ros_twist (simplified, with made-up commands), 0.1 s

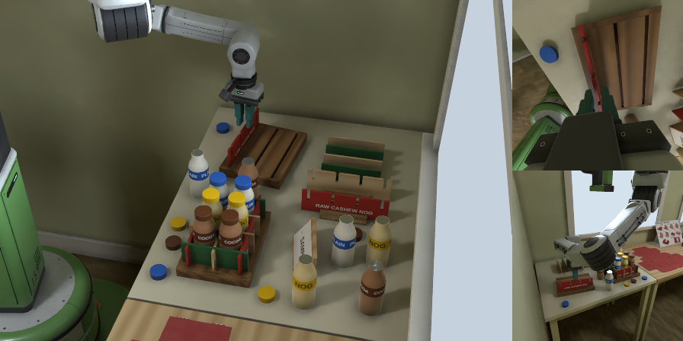R 576 253 911, 0 0 -100, 93 -37 0, 18. Base. Camera 627 -1355 2029, -1 78 -63, 100 1 0

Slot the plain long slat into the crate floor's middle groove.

twist: {linear: {x: 0.093, y: -0.068, z: 0.063}, angular: {x: 0.01, y: -0.01, z: -0.49}}
gripper: {position: 0.018}
cmd_vel: {linear: {x: 0.000, y: 0.000}, angular: {z: 0.00}}
